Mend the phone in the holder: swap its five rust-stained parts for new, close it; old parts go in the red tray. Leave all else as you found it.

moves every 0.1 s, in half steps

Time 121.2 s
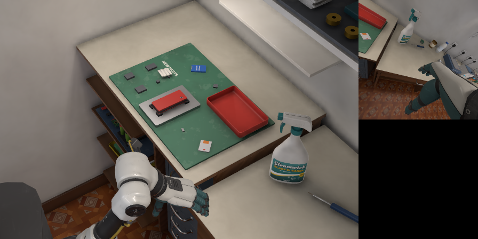C547 R495778435500600500597500523096t515488623i521606624m504606625r487607622l472604602e430794408

R498496502
Rm500498500
Ri498500500m500481499r500489501l500498501
R496498501i496500500m500456485r500458494l502476507
Ri495500500m502445462r502437467l506446496
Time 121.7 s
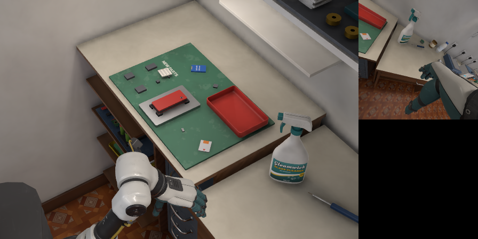C547 R495778435500600500597500523086t515488623i518605624m504573618r487577620l473589608e430794408

Rm502459456r503449447l507439468
Ri498500500m502482469r502476456l505461455
Rr501496479l501489465
Rm500499494l500501484
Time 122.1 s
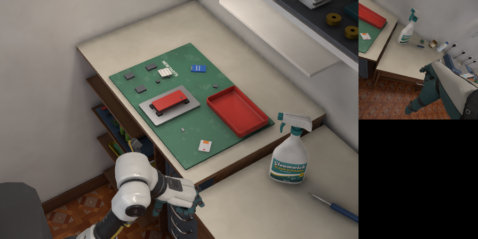C547 R495778435500600500597500523071t515488623i516605624m506544579r490539571l479538566e430794408

Rm500500495r500500498l500501494
Rr500501496l501500497 B501501503
B503503510
Rr500500498 B507507520
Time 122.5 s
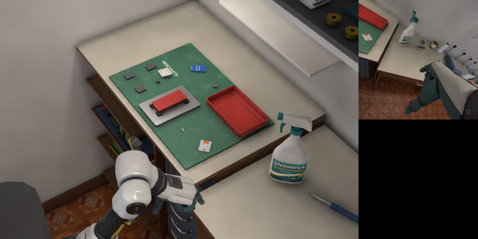C547 R495778437500600500597500524072t515488623i516605624m506544574r490540567l479539560e430794409

Rr500500499 B510511530
B514515539
B517518548
B519521557
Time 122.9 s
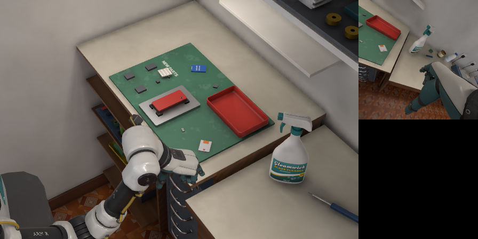C547 R496778461500600500593500536072t515488623i515605624m506544574r490540566l479539560e435794423

B521524565
B523526571
B524528575
B526530581
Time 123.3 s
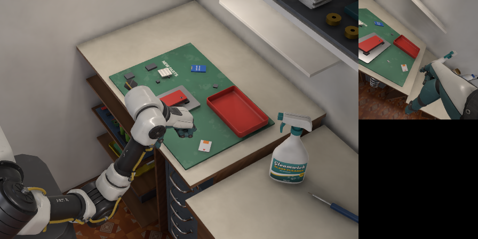C547 R493778494500600500585500552071t515488623i515605624m506544574r490540566l479539560e439794449

B527531583
B527532584
R496496501 B527532585
B527532584
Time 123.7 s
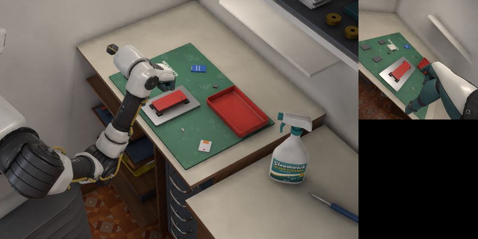C547 R475778543500600500568500573071t515488623i516605624m506544574r490540566l479539560e437794480

B526530581
B525528576
B523527572
B521525566
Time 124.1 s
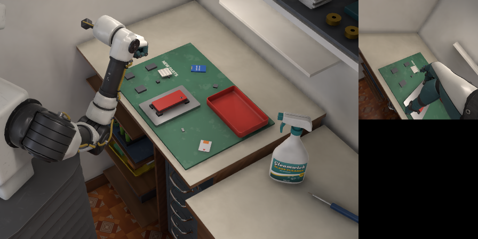C547 R453778577500600500550500586071t515488623i515605624m506544574r490540566l479539560e428794508

B519522560
B517519552
B515516543
B511512533
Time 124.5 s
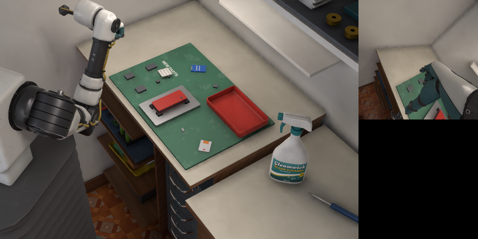C547 R435778595500600500539500592071t515488623i515605624m506544574r490540566l479539560e419794526

B508508523
B504504513
hold
hold
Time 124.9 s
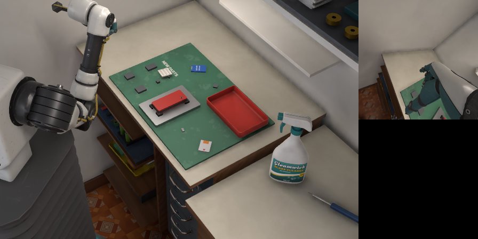C547 R429778600500600500534500594071t515488623i515605624m506544574r490540566l479539560e415794531

hold
hold
hold
hold
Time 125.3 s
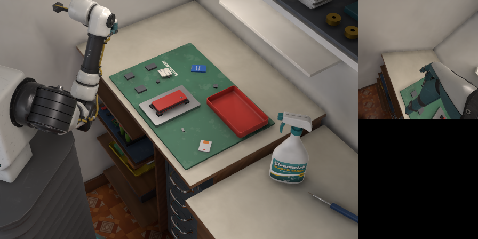C547 R429778600500600500535500594071t515488623i515605624m506544574r490540566l479539560e416794531

hold
hold
hold
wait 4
R494496499
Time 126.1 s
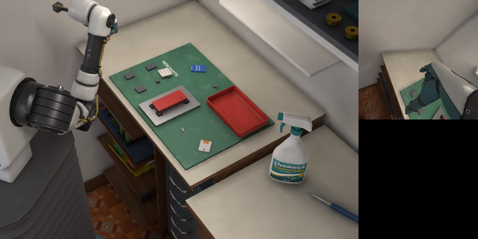C547 R429778600500600500535500594071t515488623i515605624m506544574r490540566l479539560e416794531

hold
hold
R498496498
hold
hold
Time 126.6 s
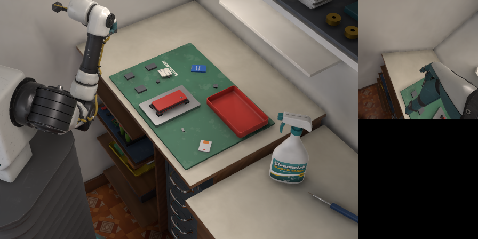C547 R429778600500600500534500594071t515488623i515605624m506544574r490540566l479539560e415794531

R521502503506496485500t500510501i500490501
R546508508512490468500t500512501i500489501
R576512507517482447500t500513501i500487500
R592510505519480433500t500510497i499487490
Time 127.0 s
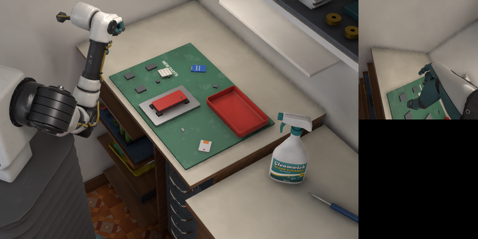C547 R440780602522597508525486596051t515501624i515591625m506544574r490540566l479539560e417797527

R597504502517478423500t500511490i500487485
R592498497513480419500t500510487i500496492
R583488490509482418500t500502495i500498494
R577480485504484417500t500503494
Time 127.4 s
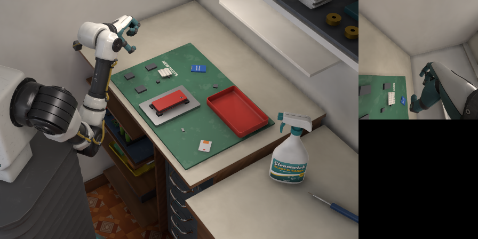C547 R459778602566572521501471596036t515511614i515581612m506544574r490540566l479539560e421805515

R568472482502486415500t500504499i501494497m500500499l500500499
R558468480500488415500t500502495i500500499m501500500
R545466477496488418500m500500501
R535462477495490420500t500499498m500500501
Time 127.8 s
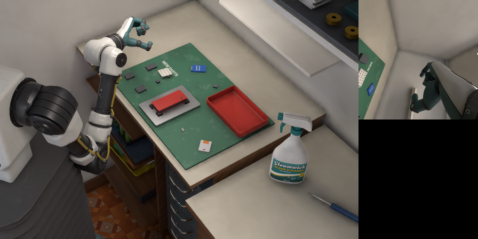C547 R471771599592528528478478595033t515513610i515580610m506544574r490540566l479539559e426810503

R525462478493492420500
R517464479492492418500
R509464479492494416500
R503466477490494417500
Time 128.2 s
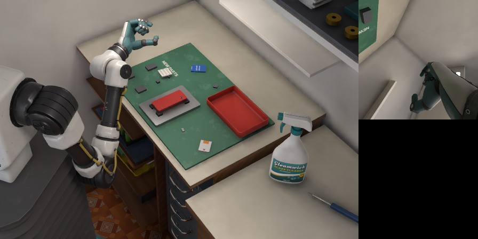C547 R475763595592479532467498594033t515513610i515581610m506544575r490540566l479539559e433813491

R495472480488496417500
R494480483489496419500
R494492487486496417500
R499500490485496419500
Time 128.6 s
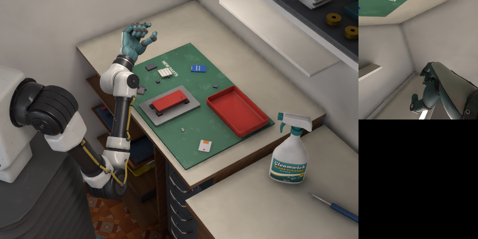C547 R473758592568437538470524592034t515513610i515581610m506544575r490540566l479539559e442812479

R503508495484498432500
R508510499487500449500
R506508501492500473500
R502502502496500488500
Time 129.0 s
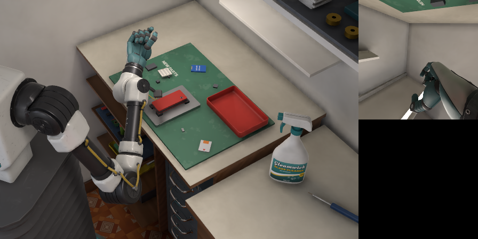C547 R474760592547423543479538590034t515513610i515581610m506544575r490540566l479539559e452808472

hold
R496496501
hold
R498496500500500498500
R500496502499500490500
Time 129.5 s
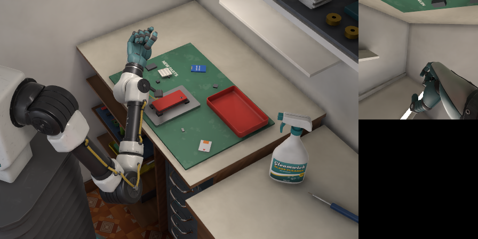C547 R474760592546423544480539590034t515513610i515581610m506544575r490540566l479539559e452808472

R503494504498500474500
R507492505496500454500
R511492507495500434500
R515494504492500418500
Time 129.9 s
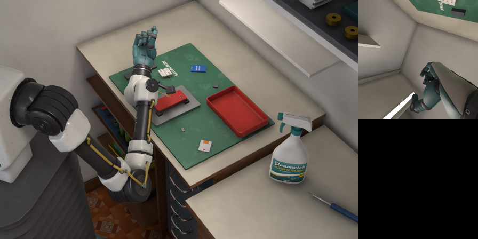C547 R475759592518413546493545589034t515513610i515581610m506544575r490540566l479539559e459804471

R516500500493500408500
R518506495494498402500
R519512489494496402500
R522516483494494404500
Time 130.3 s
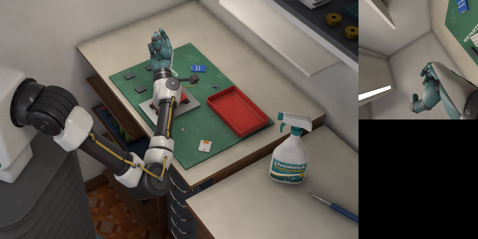C547 R477761591463421549521544587034t515513610i515581610m506544575r490540566l479539559e472794468

R525518478496492416500
R525518476496492428500
R521514479498494446500
R512508484499496464500
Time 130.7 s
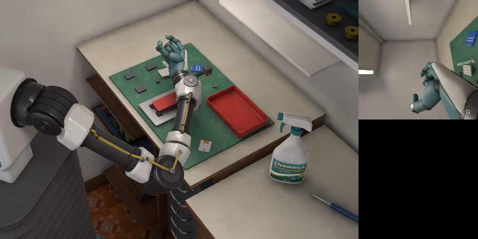C547 R481766587431446548535533588034t515513610i515581610m506544575r490540566l479539559e482784465

R505502493
R500498498499498494500
hold
hold
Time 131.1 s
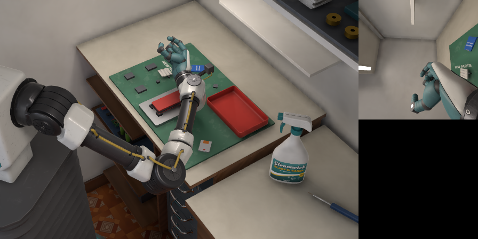C547 R481766586428450547535532588034t515513610i515581610m506544575r490540566l479539559e483782465

hold
hold
hold
R496496503
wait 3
R499496496502500484500
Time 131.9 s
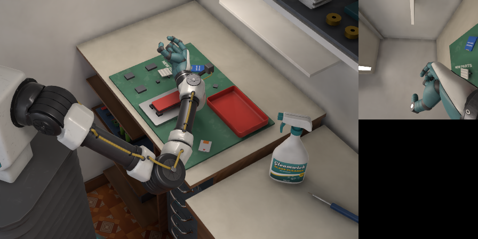C547 R481766586428450547535532588034t515513610i515581610m506544575r490540566l479539559e483782465

R501496492503498463500
R504496487504494441500
R504498485504490429500
R503502481505486423500
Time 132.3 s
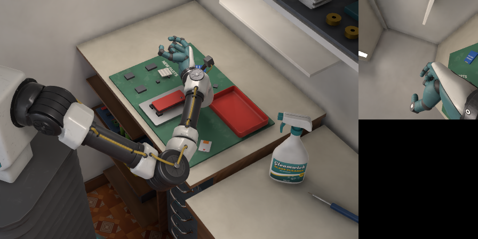C547 R482767584414474544540517590034t515513610i515581610m506544575r490540566l479539559e486778465

R501506480505484421500
R501512476505482421500
R498516474503480421500
R500520472503476423500
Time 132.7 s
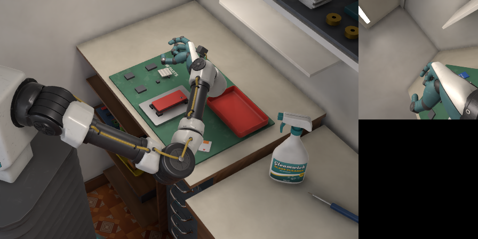C547 R482772580408520533533495594034t515513610i515581610m506544575r490540566l479539559e490772466

R500524470503474423500
R500526470503470423500
R499526468503468423500
R499526468504466427500
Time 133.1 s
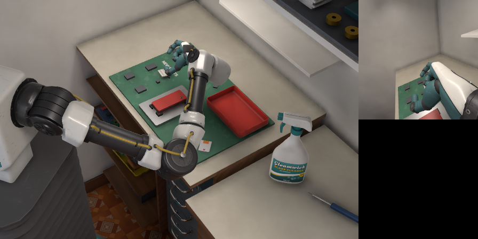C547 R483779573425563518508481598034t515513610i515581610m506544575r490540566l479539559e491769467

R500526470502464429500
R500524470502460429500
R498520472502460431500
R496516474502458431500
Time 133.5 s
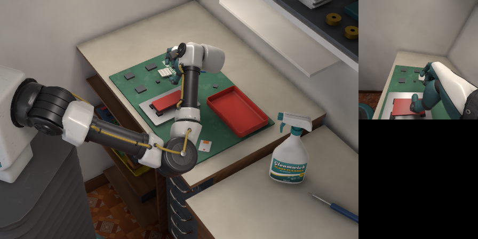C547 R485785567459591505475483595034t515513610i515581610m506544575r490540566l479539559e491770469

R492514475501458433500
R491508481500462443500
R492502487500470458500
R495498493501482476500
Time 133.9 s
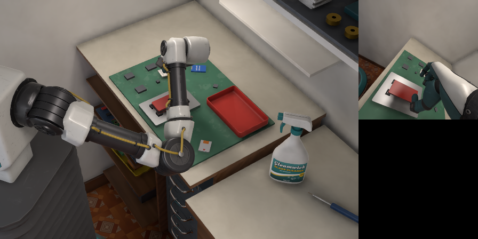C547 R486788563492600500450496587034t515513610i515581610m506544575r490540566l479539559e489774473

hold
hold
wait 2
R496498501
Re497496496
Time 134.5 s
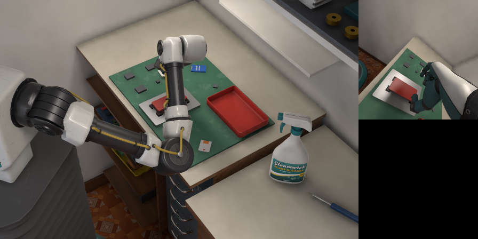C547 R486788562499600500445499584034t515513610i515581610m506544575r490540566l479539559e489775474

Re495492495
R498498500e491486493
Re487484494
Re485482494
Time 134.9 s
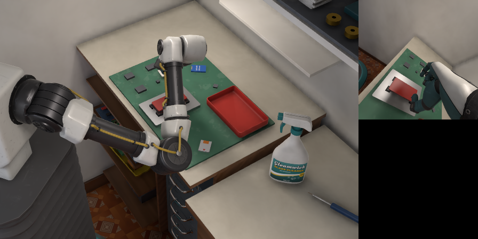C547 R486788563499600500445499584034t515513610i515581610m506544575r490540566l479539559e487773473

Re483480492
Re481478493
Re479476493
Re479476495
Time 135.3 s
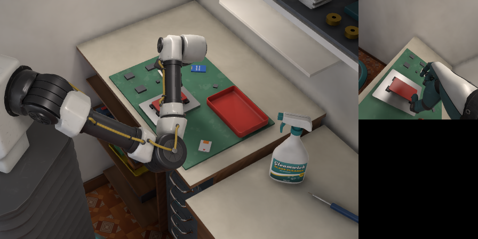C547 R486788562499600500445499584034t515513610i515581610m506544575r490540566l479539559e483770473

Re481476495
Re483478494
R498496500e487480496
Re491484495
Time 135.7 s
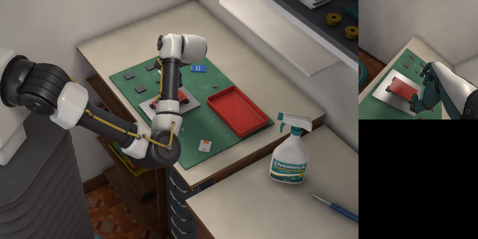C547 R486788562499600500445499584034t515513610i515581610m506544575r490540566l479539559e479766472

hold
R498496500e497492496
hold
hold
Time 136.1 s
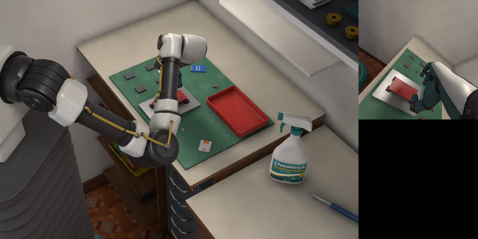C547 R486788562499600500445499584034t515513610i515581610m506544575r490540566l479539559e478765472

hold
hold
hold
R498514500
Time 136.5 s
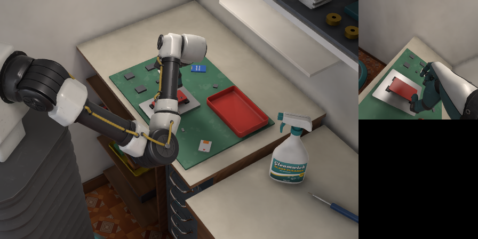C547 R486788562499600500445499584034t515513610i515581610m506544575r490540566l479539559e478765472

R496536501
R496558501500498498500
R498566500
R498562500
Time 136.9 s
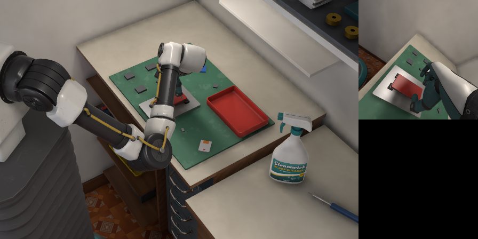C547 R486799563500600500445500583034t515513610i515581610m506544575r490540566l479539559e474769473

R496550501
R496536501
R498526500
R498514500
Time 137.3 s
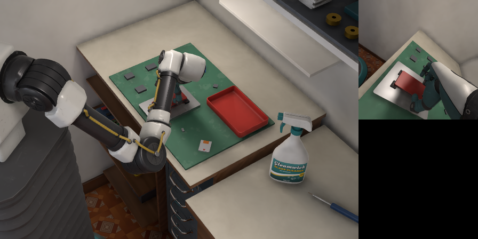C547 R486807563500600500445500583034t515513610i515581610m506544575r490540566l479539559e470773473

hold
hold
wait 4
R498506500
R498516500
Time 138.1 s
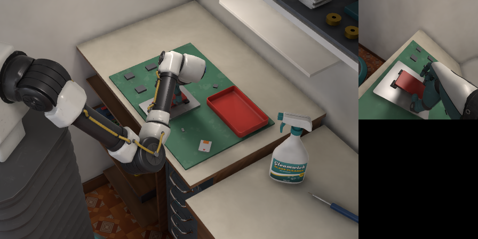C547 R486808563500600500445500583034t515513610i515581610m506544575r490540566l479539559e469773473

R498520500
R498516500
R498512500
R498508498
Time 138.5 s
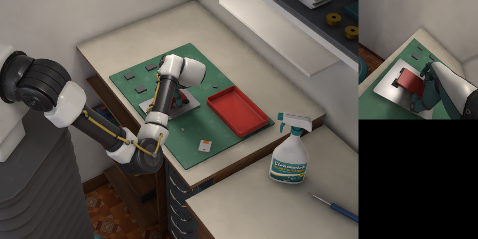C547 R486812563500600500445500583034t515513610i515581610m506544575r490540566l479539559e468775473

R498504498
hold
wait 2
Rt501505497i501495497
hold
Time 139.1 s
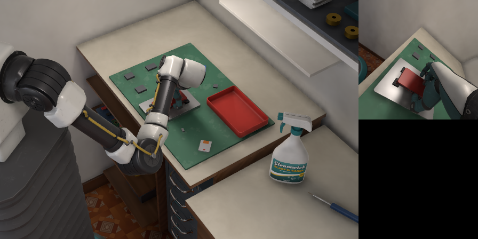C547 R486812563500600500445500583032t516514609i515579610m506544575r490540566l479539559e467775473

Rt501505497i501495498
hold
Rt500504499i501496499m500500499r500501499
Rm500500497r500501498l500501499
Rt500504499i501495499l500501498
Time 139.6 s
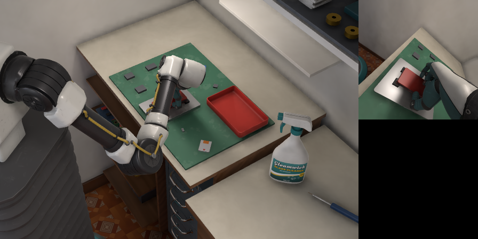C547 R486812563500600500445500583026t516518607i517576607m506544573r490541565l479539559e468775473

Rm500500497r500500498
hold
Rt500505499m500500498r500500498l500500499
Ri501494499l500500498
hold
Rt500507498i501492498m500500499r500501498
hold
Rt500509498i501491497m500500498l501500499
hold
Rt500510498i501490497m500500498r500500499l500501499
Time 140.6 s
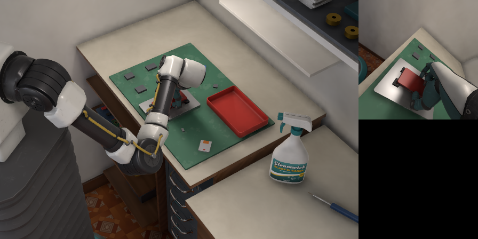C547 R486812563500600500445500583026t516518607i516576608m506544568r490541560l479540555e468775473

hold
Rt501512497i502488496m500500499r500501498l500501499
hold
hold
Rt501514496i502487495m500501498l500500499
hold
Rt501515496i502485495r499500499l500500499
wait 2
R498496500t501517495i503483494m500500499r500501498l500501499
R498492500
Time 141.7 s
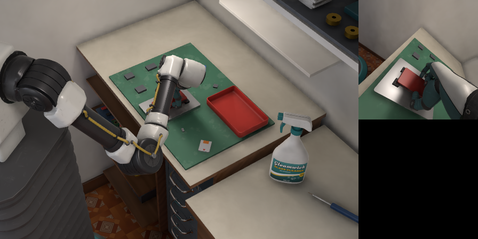C547 R486812563500600500445500583026t517518607i517576608m506545565r490542557l478541552e468775473

R498490500
R498488500
R498488498
R498488500
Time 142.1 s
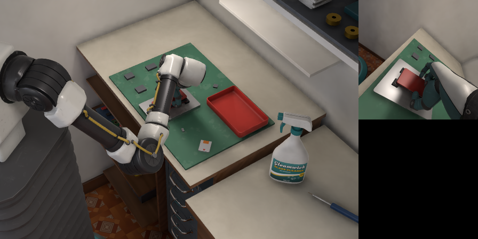C547 R486811563500600500445500583026t517518608i518575608m506545564r490543556l478542552e468774473

R498488500
R498486500
R498484500
R498482500
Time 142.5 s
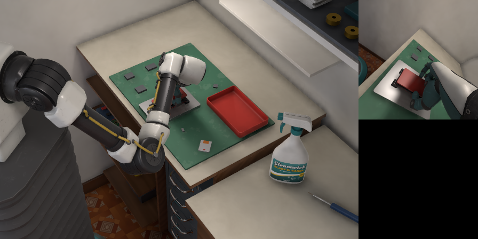C547 R486809563500600500445500583026t517518608i518575608m506545564r490543556l478542552e469774473

R498480500
R498478500
R498484500
hold
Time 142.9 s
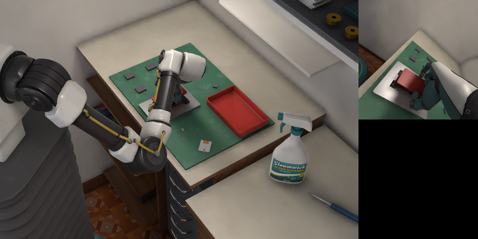C547 R486806563500600500445500583026t517518608i518575608m506545564r490543556l478542551e470772473

hold
R487496520500504500500
R478496544500510500500
R464500572500516500500
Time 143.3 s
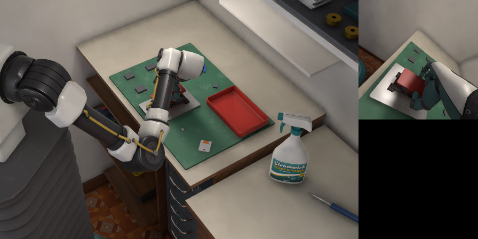C547 R484805566500600500447500585026t517518608i518575608m506545564r490543556l478542551e468775477

R456502589500518498500
R450506600500520498500
R448506602500522498500
R448510602500524500500
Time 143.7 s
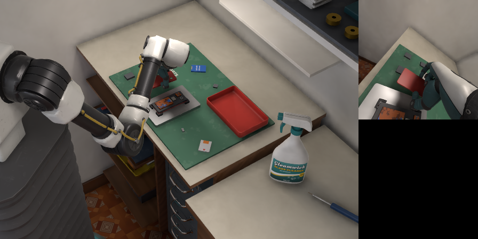C547 R476807584500600500458500591026t517518608i518575608m506545564r490543556l478542551e451781497

R450512602500522500500
R450516602500522498500
R448516602502522498500
R446516603502524498500
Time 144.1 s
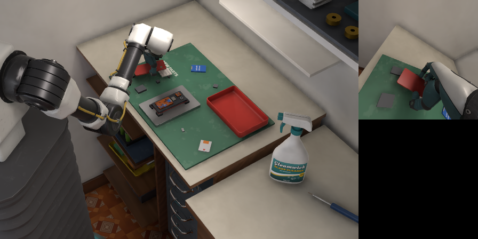C547 R466810604500600499472501596026t517518608i518575608m506545564r490543556l478542551e437778515

R448514602502522498500
R450514600502522498500
R453514596502522500500
R461514580502520500500
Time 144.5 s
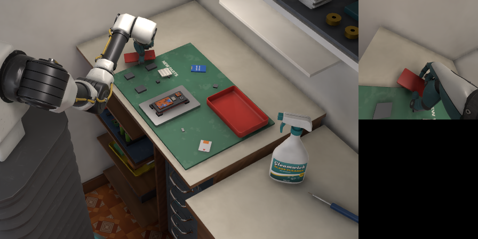C547 R458813621500600499484501599026t517518608i518575608m506545564r490543556l478542551e427770529

R469512565502516500500
R480516541502510498500
R487520524
R493520511
